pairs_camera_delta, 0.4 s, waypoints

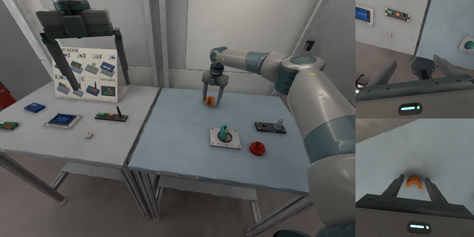R 196 -103 844, 0 75 67, 83 37 -42, 75. L -217 -104 410, 0 75 67, 97 -16 19, 128. Camera 517, 0 -74 -67

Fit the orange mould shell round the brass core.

R: position x=+0 y=+1 z=+1 rotation rx=+0.1 ry=+0.0 rz=+0.0 grip=-39 | L: position x=+0 y=+0 z=+0 rotation rx=+0.0 ry=+0.0 rz=+0.0
